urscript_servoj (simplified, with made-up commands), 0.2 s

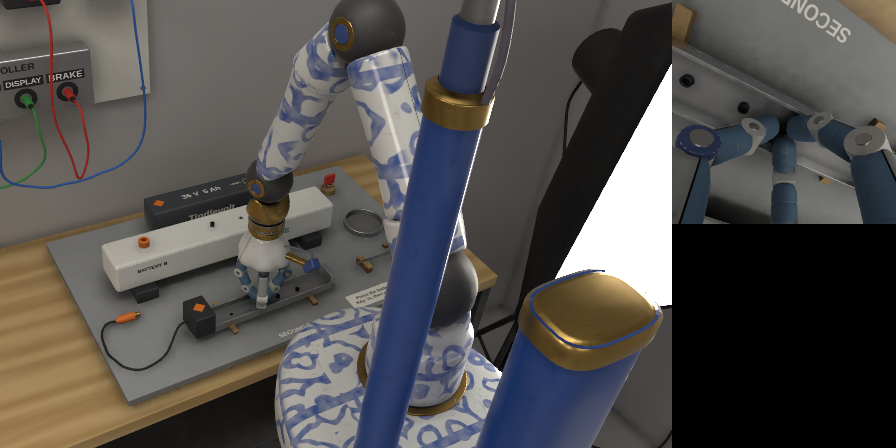R joints -5 31 9 132 -15 19 -66, 386 77 866, 0 0 -100, -6 100 0, 7, tips 0 -13 146, 10 5 145, -9 5 145. Torso joints 581. Base. Camera -475 548 1797, 65 -46 -61, -50 -86 11
servoj([-0.0849, 0.5349, 0.1635, 2.3011, -0.2638, 0.3234, -1.1505])
rq_move(242)
set_thumb([0.000, -0.013, 0.146])
set_index([0.010, 0.005, 0.145])
set_middle([-0.009, 0.005, 0.145])
set_torso([0.581])
set_base([0.000, 0.000, 0.0000])

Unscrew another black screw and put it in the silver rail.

servoj([-0.0708, 0.5027, 0.1797, 2.3030, -0.2506, 0.3544, -1.1541])
rq_move(229)
set_thumb([0.000, -0.014, 0.146])
set_index([0.015, 0.007, 0.146])
set_middle([-0.014, 0.007, 0.147])
set_base([0.000, 0.000, -0.0001])
